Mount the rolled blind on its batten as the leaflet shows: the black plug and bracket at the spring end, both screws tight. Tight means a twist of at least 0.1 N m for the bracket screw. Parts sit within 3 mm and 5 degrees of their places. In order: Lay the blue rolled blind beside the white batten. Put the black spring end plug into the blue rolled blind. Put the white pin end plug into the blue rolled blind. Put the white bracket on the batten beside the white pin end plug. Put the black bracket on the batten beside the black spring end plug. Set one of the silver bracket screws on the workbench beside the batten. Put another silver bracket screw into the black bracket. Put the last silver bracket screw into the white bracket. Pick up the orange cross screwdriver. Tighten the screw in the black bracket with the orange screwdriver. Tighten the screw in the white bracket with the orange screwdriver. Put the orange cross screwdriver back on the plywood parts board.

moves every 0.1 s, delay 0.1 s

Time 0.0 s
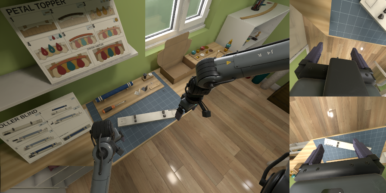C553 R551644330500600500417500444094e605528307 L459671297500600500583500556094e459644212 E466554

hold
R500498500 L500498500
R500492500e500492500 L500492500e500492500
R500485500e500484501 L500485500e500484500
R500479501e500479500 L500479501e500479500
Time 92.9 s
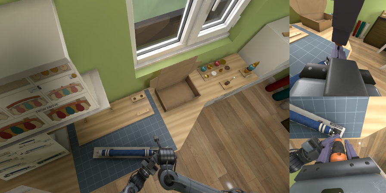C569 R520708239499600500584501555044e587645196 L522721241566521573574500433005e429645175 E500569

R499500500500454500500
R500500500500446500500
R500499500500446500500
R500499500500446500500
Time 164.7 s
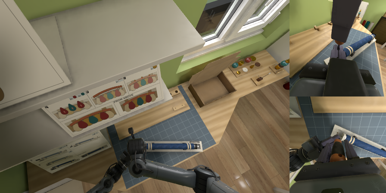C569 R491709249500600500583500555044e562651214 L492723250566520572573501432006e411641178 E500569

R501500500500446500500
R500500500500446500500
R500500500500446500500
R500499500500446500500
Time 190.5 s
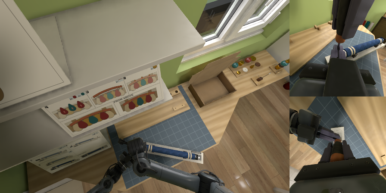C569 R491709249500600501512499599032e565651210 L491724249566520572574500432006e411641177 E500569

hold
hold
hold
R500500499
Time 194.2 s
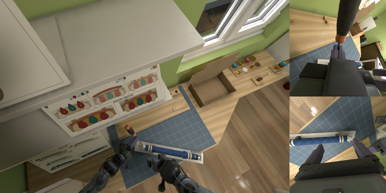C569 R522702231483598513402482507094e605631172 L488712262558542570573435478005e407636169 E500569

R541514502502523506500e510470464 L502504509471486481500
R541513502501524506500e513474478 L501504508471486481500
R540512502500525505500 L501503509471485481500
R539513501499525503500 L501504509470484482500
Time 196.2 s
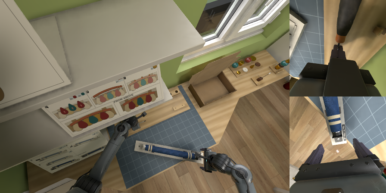C569 R593725230500600500518500598094e594628156 L487739287513599506461500592005e443651208 E500569

hold
hold
R500506501 L500501500
R500514501 L500502500
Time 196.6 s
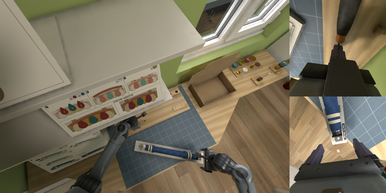C569 R593726230500600500519500598094e594628156 L487739287513599506461500592005e443651208 E500569

R499521501 L500503501
R500525501 L500503501
R500526501500499500500 L500503500
R500523502e505504510 L500503500
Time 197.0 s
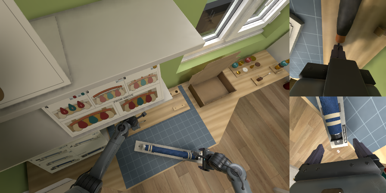C569 R593735230500600500518500598094e595630160 L487741287513599506462500592005e443651209 E500569

R500519501 L500504501499500500500
R500515500 L500503501
R499513500501500500500 L500502501
R500511500 L500502500
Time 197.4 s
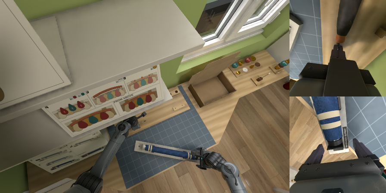C569 R593743231500600500518500598094e596632163 L487742288514599505461501592005e444651210 E500569

hold
R500501500
hold
R499500500500500500470 L500500500500500500517
R500500500
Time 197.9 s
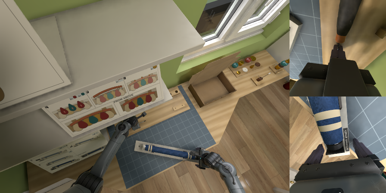C569 R593746231500600501518499598094e595633164 L487743288514599505462500592005e444651210 E500569

hold
hold
hold
hold
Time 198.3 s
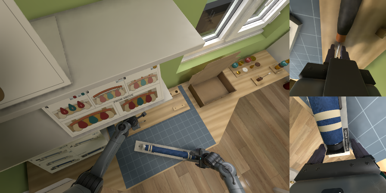C569 R593746231500600501518499598070e595633164 L487743288514599505462500592022e444651210 E500569

hold
hold
R500500500500500500492
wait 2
R500500505500499500500 L500493500500500500538
R500500510500497500500 L500485500
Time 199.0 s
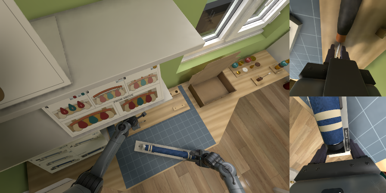C569 R593746231500600501517499599070e595633164 L487742287514599505462501592022e444651210 E500569

R500500514500496500500 L500475500
R501500515500496500500 L501467497
R501500514500496500500 L507464484
R501500514500496500500 L512465472
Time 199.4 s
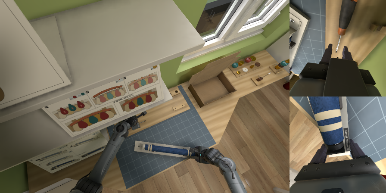C569 R593746237500600500512500599070e596635168 L487730286514599506461500592043e444651205 E500569

R501500514500496500500 L516472461
R501500515500496500500 L518479457
R501500515500496500500 L517485460
R500500515500496500500e505504512 L514489467
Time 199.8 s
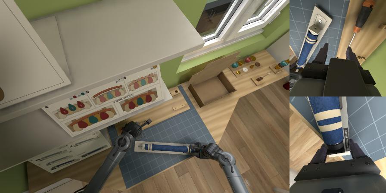C569 R594746243500600500506500600070e597637173 L495718269514599505461500592060e439650193 E500569

R500500514500497500500 L510492477
R501500510500498500524 L507495486
R500500506 L503498493
hold
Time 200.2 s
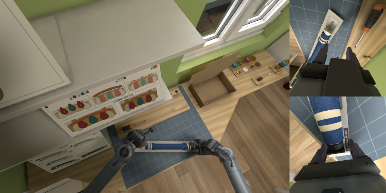C569 R594746248500600500501500600070e598638178 L499715260513599505461500592060e432649189 E500569

hold
hold
hold
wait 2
R500491500
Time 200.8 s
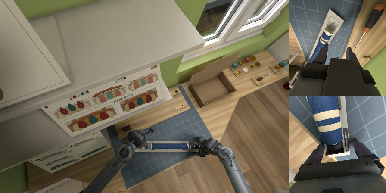C569 R594746248500600500501500600094e598638178 L498715260514599505462500592060e433649189 E500569

R501481500
R501472500
R502466499
R509464500e501496493
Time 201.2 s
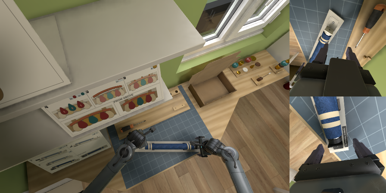C569 R594736248500600501501499600094e597637174 L499715260514599505462500592060e433649189 E500569

R519465500
R536468500 L501500500
R547473499
R550477500
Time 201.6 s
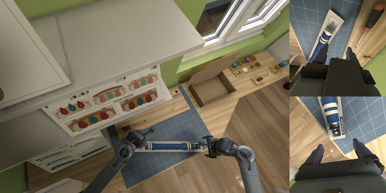C569 R606721248500600501501499600094e601635174 L498715260514599505462500592060e433649189 E500569

R545481500e530484508
R532487500e531480505
R521492500e520486503
R509497500
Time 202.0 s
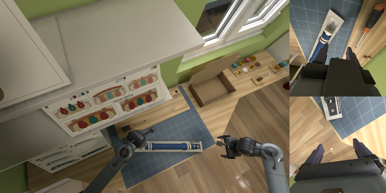C569 R622714248500600501501499600094e611629176 L499715260514599505462500592060e433649189 E500569

hold
hold
hold
hold
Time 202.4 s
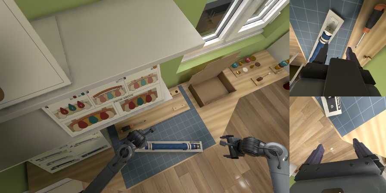C569 R624713248500600500501500600094e613628176 L499715260514599505462500592060e433649189 E500569

hold
hold
hold
hold
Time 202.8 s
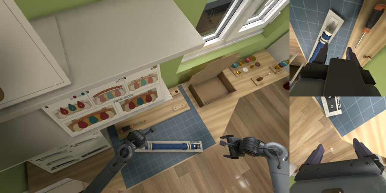C569 R624713248500600500501500600094e613628176 L499715260514599505462500592060e433649189 E500569

hold
hold
hold
hold
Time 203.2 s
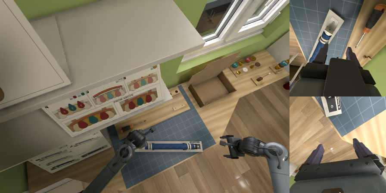C569 R624713248500600500501500600094e613628176 L499715260514599505462500592060e433649189 E500569

done
